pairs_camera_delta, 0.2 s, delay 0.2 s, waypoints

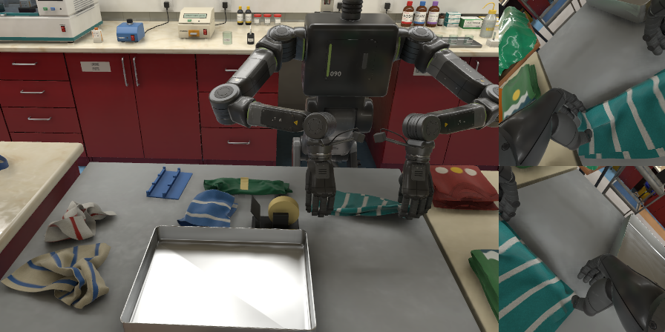R 202 106 1158, 2 70 72, 2 72 -70, 34, tips 15 22 124, 21 71 125, 4 71 125, -13 72 122, -28 74 109. L 416 110 1150, 1 69 72, 11 -72 69, 35, tips 15 -23 124, 21 -73 126, 4 -73 125, -13 -72 122, -28 -74 110. Base. Camera 1520, 0 -86 -51

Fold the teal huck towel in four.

R: position x=+0 y=-11 z=-8 rotation rx=-4.4 ry=+0.0 rz=+0.0 grip=+4 thumb thumb_x=+0 thumb_y=-2 thumb_z=+0 index index_x=+0 index_y=+2 index_z=+0 middle middle_x=+0 middle_y=+2 middle_z=+0 ring ring_x=+0 ring_y=+2 ring_z=+0 little little_x=+0 little_y=+2 little_z=+0 | L: position x=-1 y=-11 z=-9 rotation rx=-4.3 ry=+0.0 rz=+0.1 grip=+3 thumb thumb_x=+0 thumb_y=+3 thumb_z=+0 index index_x=+0 index_y=-2 index_z=+0 middle middle_x=+0 middle_y=+1 middle_z=+0 ring ring_x=+0 ring_y=-2 ring_z=+0 little little_x=+0 little_y=-2 little_z=+0 | base forward=+0 left=+0 turn_left=+0.0
